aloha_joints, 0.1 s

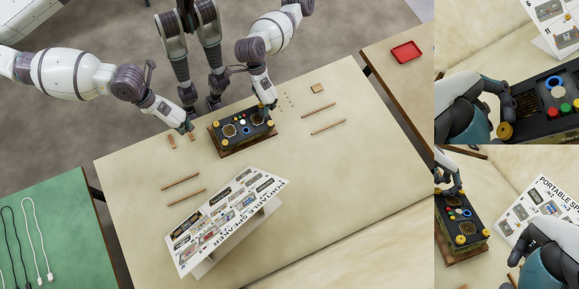R joints 43 79 -54 139 54 -54 31, 438 -238 193, -1 0 -100, 83 55 0, 15, tips 24 34 133, 26 83 135, 9 55 92. L joints 19 31 -44 134 -4 -102 62, 453 102 75, 2 2 -100, -97 -25 -2, 3, tips 9 -41 133, 41 -74 135, 9 -55 90. Torso joints 568. Base. Camera 861 -262 1185, -29 12 -95, 41 91 -1
[0.324, 0.549, -0.772, 2.337, -0.067, -1.776, 1.091, 0.03, 0.009, -0.041, 0.133, 0.041, -0.074, 0.135, 0.009, -0.055, 0.090, 0.757, 1.371, -0.934, 2.433, 0.937, -0.938, 0.544, 0.12, 0.024, 0.034, 0.133, 0.026, 0.083, 0.135, 0.009, 0.055, 0.092, 0.568, 0.000, 0.000, 0.000]

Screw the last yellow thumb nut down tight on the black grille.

[0.323, 0.550, -0.771, 2.337, -0.066, -1.775, 1.091, 0.09, 0.016, -0.036, 0.133, 0.035, -0.080, 0.135, 0.009, -0.055, 0.090, 0.757, 1.372, -0.934, 2.433, 0.936, -0.937, 0.544, 0.12, 0.024, 0.033, 0.133, 0.026, 0.083, 0.135, 0.009, 0.055, 0.092, 0.568, 0.000, 0.000, 0.000]
